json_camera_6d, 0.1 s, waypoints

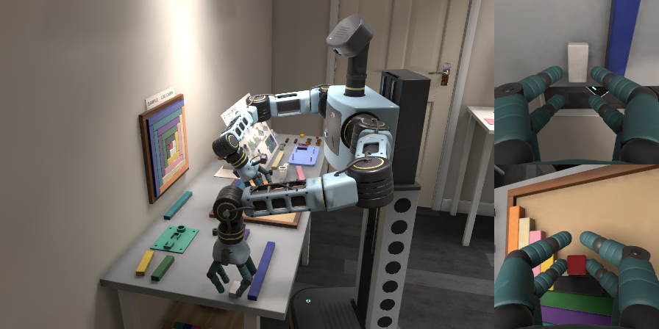R 66 88 1389, 62 69 38, -25 63 -73, 8, tips 19 -13 130, 19 11 129, -19 18 131, -19 -18 131. L -35 291 960, 1 92 38, 96 10 -27, 29, tips 18 22 131, 19 -22 131, -19 -22 131, -19 22 131. Base. Camera 675, -1 -92 -38
{"right": {"position": [0.066, 0.088, 1.389], "rotation": [0.742, -0.359, -0.567, -0.253, 0.633, -0.731], "gripper": 0.008, "thumb": [0.019, -0.013, 0.130], "index": [0.019, 0.011, 0.129], "middle": [-0.019, 0.018, 0.131], "ring": [-0.019, -0.018, 0.131]}, "left": {"position": [-0.035, 0.291, 0.960], "rotation": [0.283, -0.371, 0.884, 0.959, 0.099, -0.266], "gripper": 0.029, "thumb": [0.018, 0.022, 0.131], "index": [0.019, -0.022, 0.131], "middle": [-0.019, -0.022, 0.131], "ring": [-0.019, 0.022, 0.131]}, "base": [0.000, 0.000, 0.000]}

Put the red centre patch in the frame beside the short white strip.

{"right": {"position": [0.065, 0.091, 1.390], "rotation": [0.715, -0.397, -0.576, -0.249, 0.625, -0.740], "gripper": 0.008, "thumb": [0.019, -0.012, 0.129], "index": [0.019, 0.011, 0.129], "middle": [-0.019, 0.011, 0.129], "ring": [-0.019, -0.011, 0.129]}, "left": {"position": [-0.035, 0.296, 0.961], "rotation": [0.283, -0.370, 0.885, 0.959, 0.099, -0.266], "gripper": 0.029, "thumb": [0.018, 0.022, 0.131], "index": [0.019, -0.022, 0.131], "middle": [-0.019, -0.021, 0.131], "ring": [-0.019, 0.021, 0.131]}, "base": [0.000, 0.000, 0.000]}
